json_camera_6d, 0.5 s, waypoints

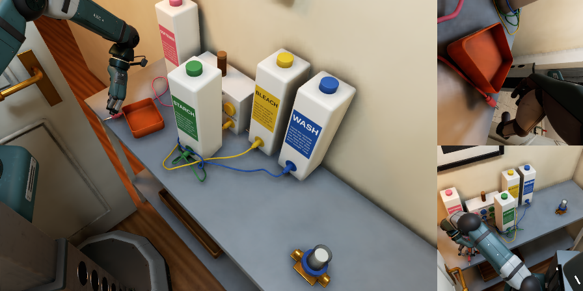R -368 -130 986, -56 58 59, 24 79 -56, 23, tips 16 21 106, 17 73 108, 6 44 74. Base. Camera 760, -1 -60 -80
{"arm": {"position": [-0.368, -0.130, 0.986], "rotation": [0.792, 0.178, 0.584, 0.236, 0.792, -0.563], "gripper": 0.023, "thumb": [0.016, 0.021, 0.106], "index": [0.017, 0.073, 0.108], "middle": [0.006, 0.044, 0.074]}, "base": [0.000, 0.000, 0.000]}

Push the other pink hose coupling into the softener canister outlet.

{"arm": {"position": [-0.369, -0.123, 0.996], "rotation": [0.805, 0.194, 0.560, 0.219, 0.781, -0.585], "gripper": 0.023, "thumb": [0.016, 0.021, 0.106], "index": [0.016, 0.074, 0.108], "middle": [0.006, 0.044, 0.074]}, "base": [0.000, 0.000, 0.000]}
